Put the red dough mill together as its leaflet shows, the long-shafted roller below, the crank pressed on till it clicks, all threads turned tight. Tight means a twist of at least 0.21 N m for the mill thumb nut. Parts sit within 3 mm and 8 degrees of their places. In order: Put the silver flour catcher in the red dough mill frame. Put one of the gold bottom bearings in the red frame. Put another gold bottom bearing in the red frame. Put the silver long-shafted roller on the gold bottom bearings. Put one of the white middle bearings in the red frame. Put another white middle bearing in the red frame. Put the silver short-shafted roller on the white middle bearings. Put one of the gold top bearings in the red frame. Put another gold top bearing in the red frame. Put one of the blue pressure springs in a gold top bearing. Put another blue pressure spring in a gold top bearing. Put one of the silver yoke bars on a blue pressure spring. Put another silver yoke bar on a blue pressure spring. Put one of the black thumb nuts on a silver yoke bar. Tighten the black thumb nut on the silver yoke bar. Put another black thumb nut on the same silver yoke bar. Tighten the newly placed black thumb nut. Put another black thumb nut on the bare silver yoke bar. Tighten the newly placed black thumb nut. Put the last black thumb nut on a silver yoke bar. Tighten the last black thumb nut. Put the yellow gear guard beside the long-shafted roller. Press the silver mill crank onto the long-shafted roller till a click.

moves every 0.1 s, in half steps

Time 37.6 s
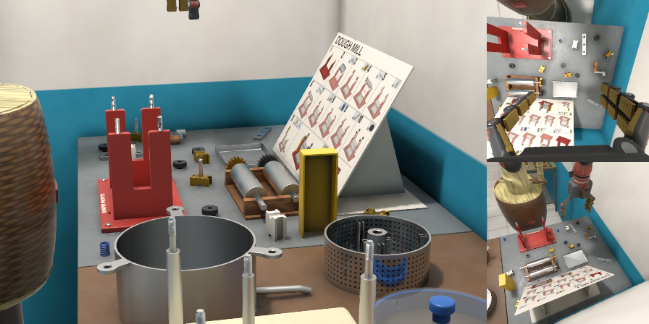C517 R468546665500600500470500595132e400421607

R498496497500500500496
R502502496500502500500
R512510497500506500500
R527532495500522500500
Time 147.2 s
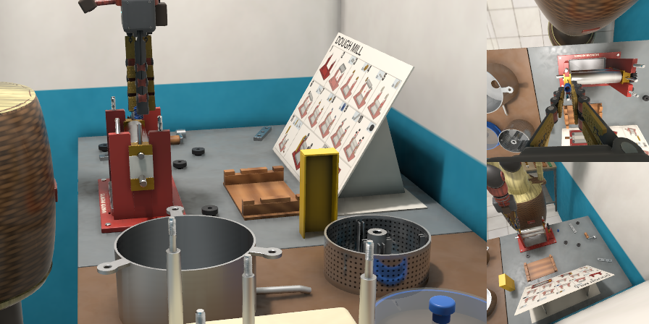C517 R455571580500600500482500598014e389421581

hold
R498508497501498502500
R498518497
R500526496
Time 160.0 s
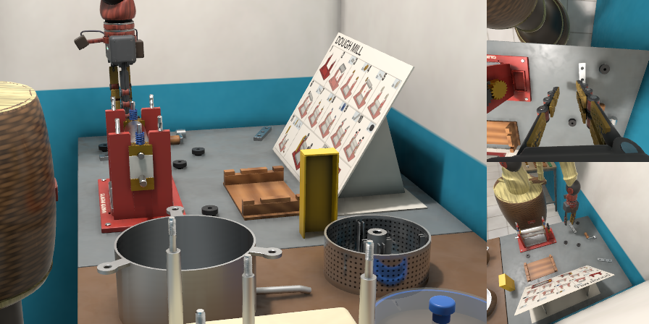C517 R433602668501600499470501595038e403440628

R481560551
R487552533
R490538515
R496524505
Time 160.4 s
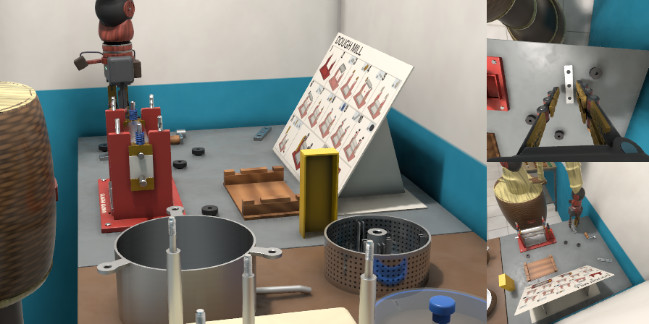C517 R430613676501600499469501595038e405449638

R499510498
hold
hold
hold
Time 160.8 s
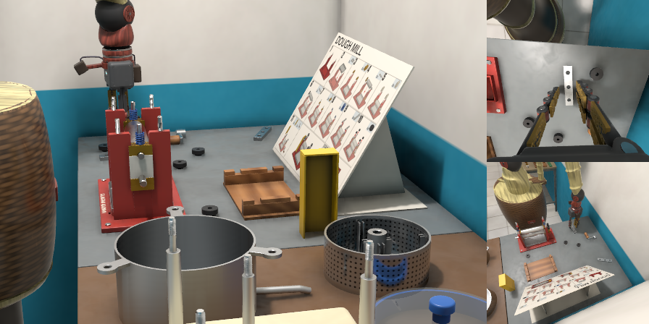C517 R430615677501600500469500595038e406451639

R497510499
R495522499501498502500
R495526499
R497520499
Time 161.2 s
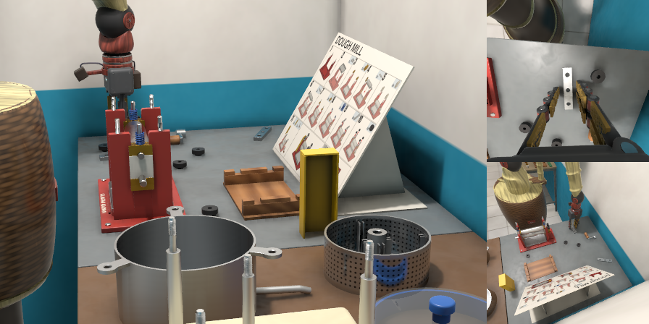C517 R429619677500600500468500595038e407454641

R499510498
hold
hold
R498498497502500499472
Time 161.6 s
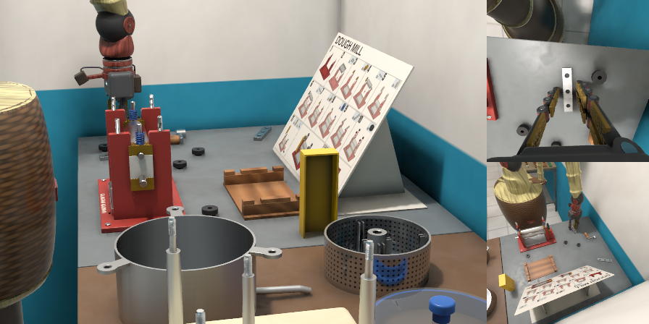C517 R429620677500600501468499595038e408455642

hold
hold
hold
hold
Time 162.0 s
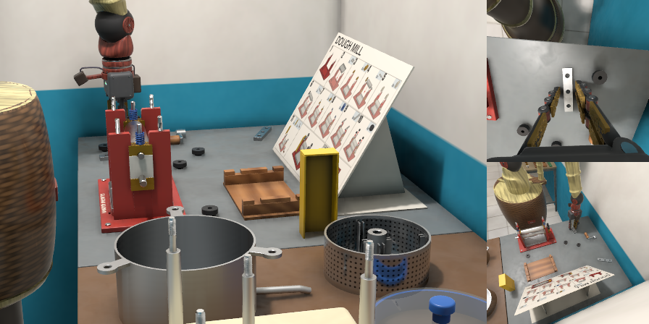C517 R429620677500600501468499595031e407455642

hold
hold
hold
hold
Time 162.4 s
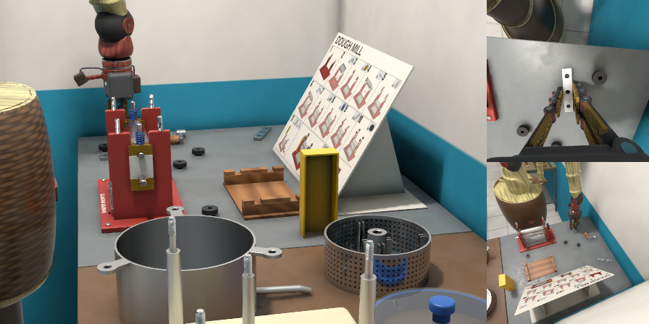C517 R429621677500600501468499595020e407455642

hold
hold
hold
R501480497
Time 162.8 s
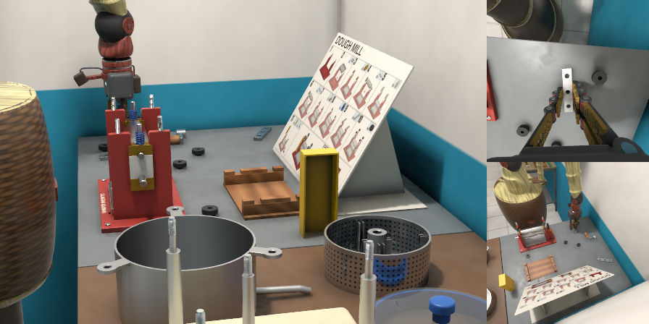C517 R429621677500600501468499595019e407455642

R502460492
R508434470500502500500
R512418446500504500500
R516412430500504500500
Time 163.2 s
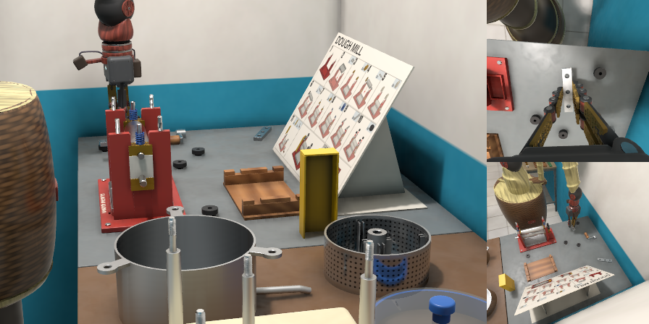C517 R431609671501600502470498595019e405445632

R520414423498506501500
R521416422498506501500
R521418422497506499500
R520420421497508499500
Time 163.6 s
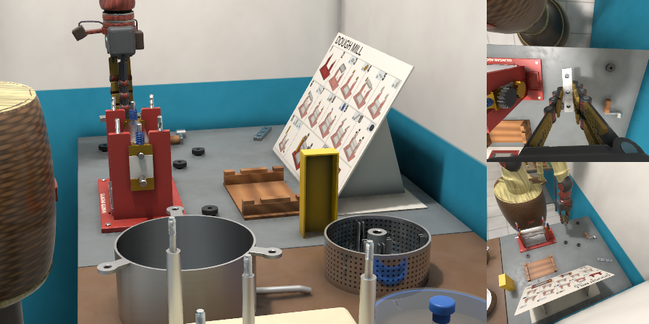C517 R435591655501600502474498596019e399432613

R521422418497508499500
R522422415497506499500
R523424414498506501500
R523428414
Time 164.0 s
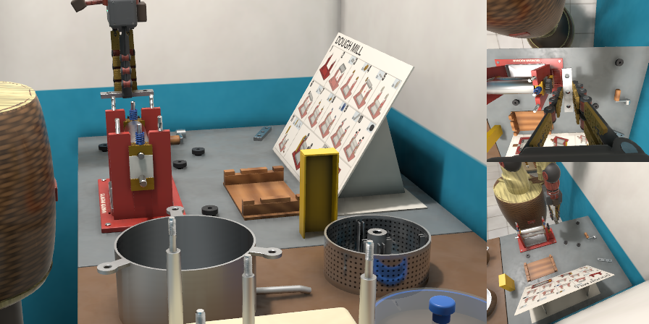C517 R440575637501600503478498598019e389423596

R522436415496504500500
R518462429
R515492447497500499500
R509514472
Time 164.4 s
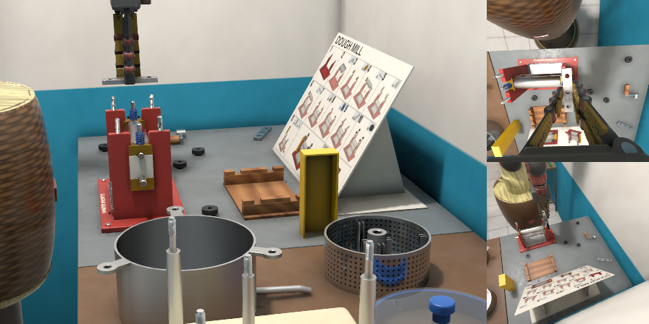C517 R444567622500600502480498598019e383420588

R503520489
R499512498
hold
hold
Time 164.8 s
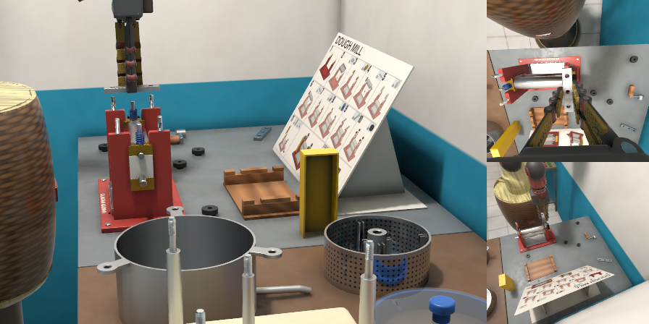C517 R444571621500600501480499598019e385421589

hold
hold
hold
R500502496
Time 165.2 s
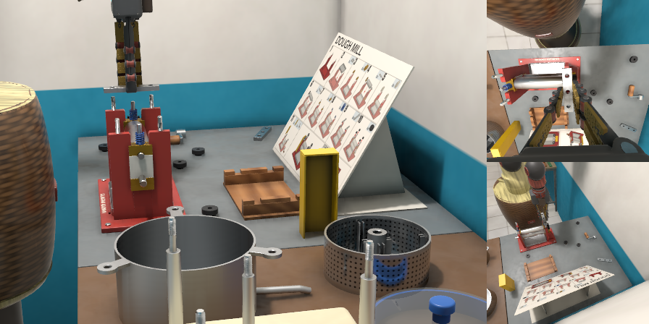C517 R444571621501600501480499598019e385421589

R500508496498502501500
R500510496
R501510497
R499508498
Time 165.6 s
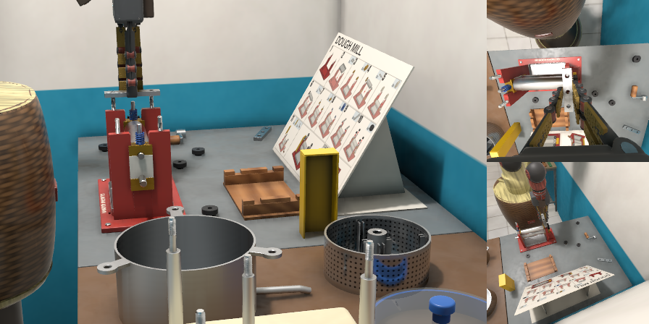C517 R445573621500600500481500598019e388422591

R498506497
hold
hold
hold
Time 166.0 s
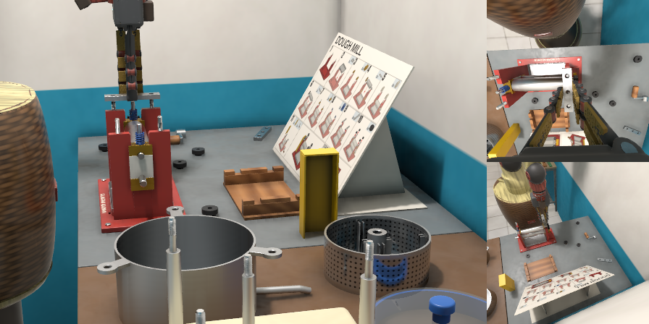C517 R444575621500600500480500598019e388422591

R499504498
R499512498
R499516498
R498514497
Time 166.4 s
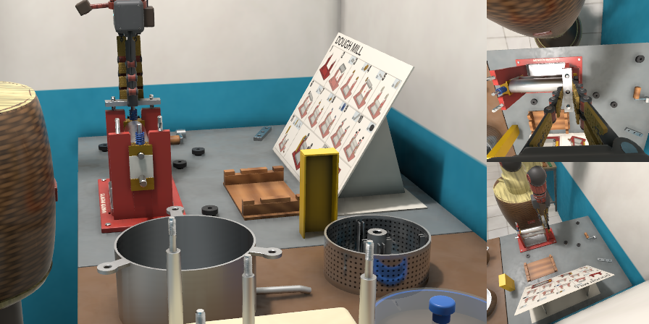C517 R445578621500600500481500598019e391423592

R498512497
R498508497
hold
hold
hold
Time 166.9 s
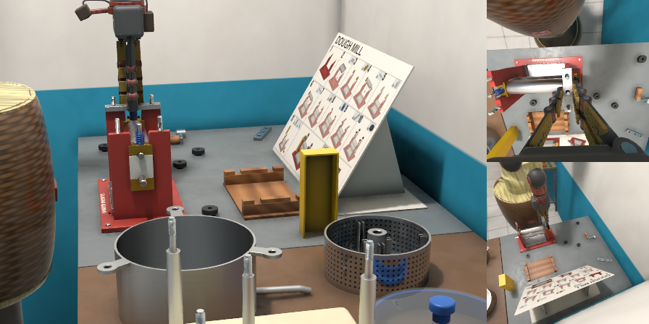C517 R444579621500600500480500598019e392424593

R499498498500500500513
hold
hold
hold
hold
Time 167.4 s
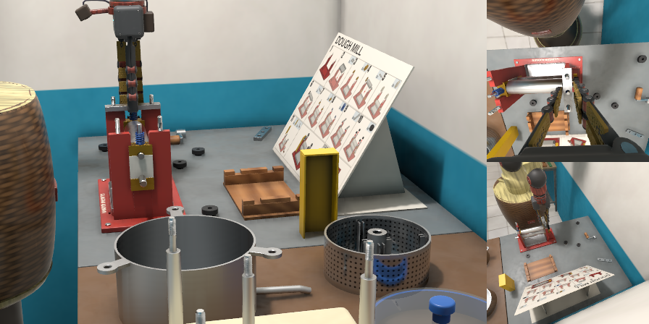C517 R444580621500600500480500598030e392424593

hold
hold
hold
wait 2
R499482498
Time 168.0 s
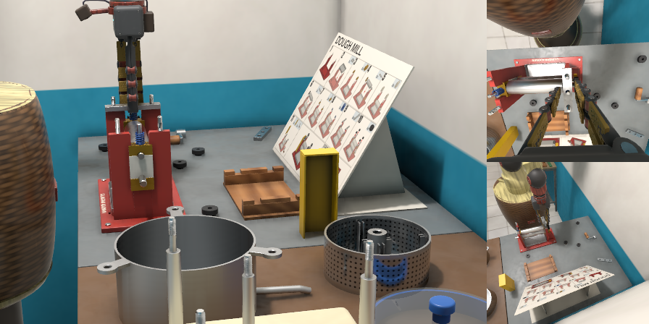C517 R444579621500600500480500598032e392424593

R501464502500500500506
R511448519500496500500
R525446539500492500500
R543466565500486500500
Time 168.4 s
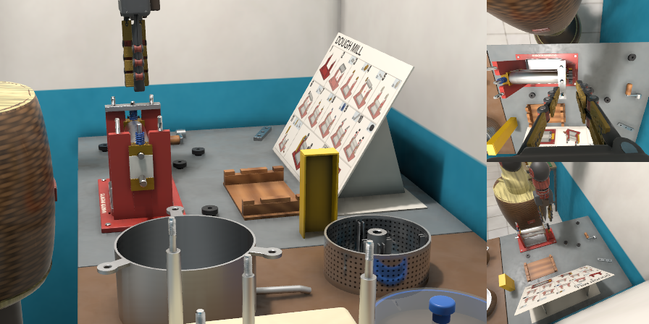C517 R448569627501600500477500597039e388422592

R554492582500480500500
R558508589501474502500
R557514587503472501500
R555518584502470499500
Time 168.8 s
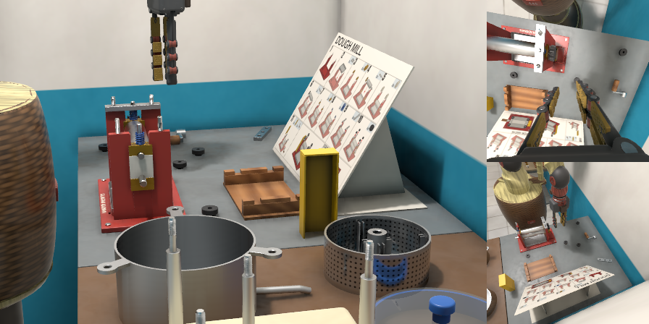C517 R461572646500600499459500591038e401426603

R555520584502468499500
R553524585503464498500
R553526585503464498500
R555528584502464499500
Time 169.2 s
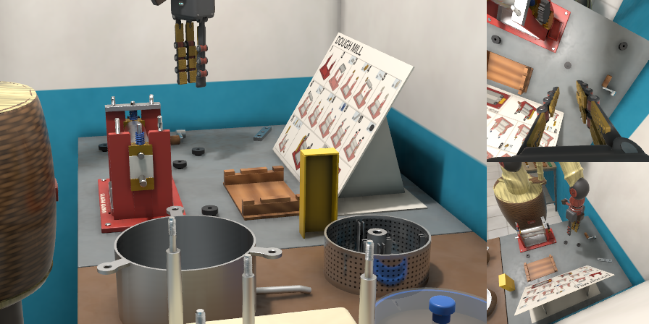C517 R473577665500600499437500577038e413434616

R555530584502462499500
R555532584503462498500
R554534582503464498500
R554534582503466498500
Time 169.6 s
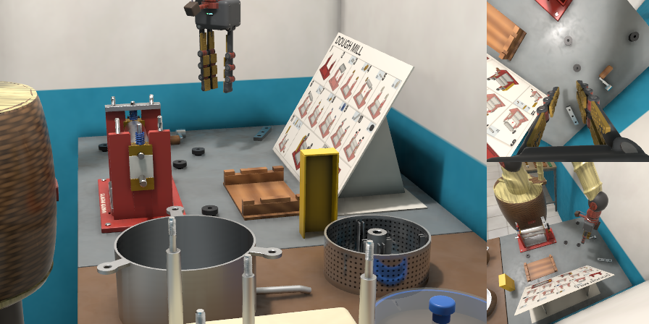C517 R485585684500600499418500557038e424445629

R553536580502466499500
R553538580502468499500
R553542580503470498500
R551544579503474498500
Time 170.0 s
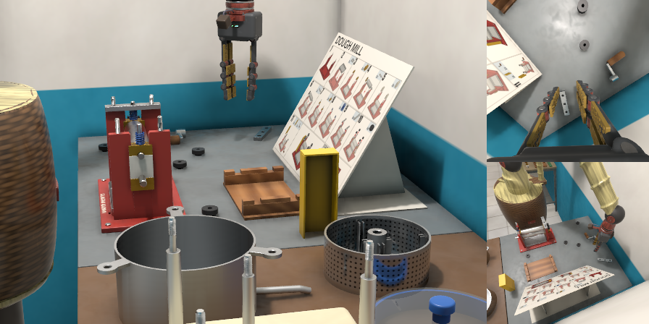C517 R497594702500600500407500537038e433461641

R549548575503478498500
R547552572503484498500
R544556567502488499500
R535556551
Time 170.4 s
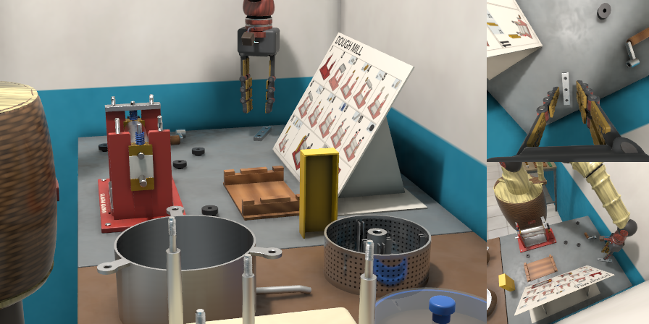C517 R507606717499600499404499527038e441481652

R522554533
R510538513
R502524499
R500508496
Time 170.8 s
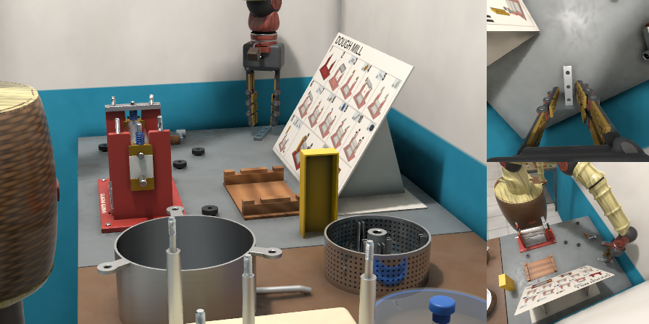C517 R509614720500600500404500526038e444491655

hold
hold
hold
hold
hold
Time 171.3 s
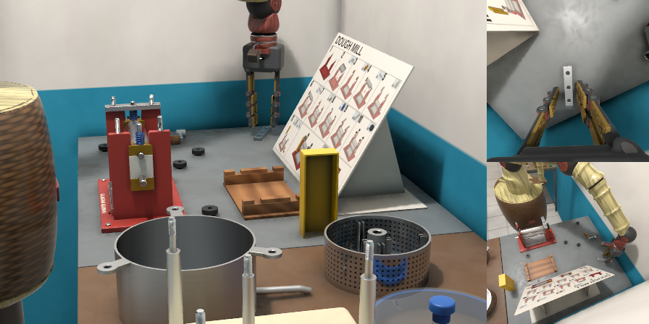C517 R509615720500600500404500527038e444492655

R499494494
hold
hold
hold
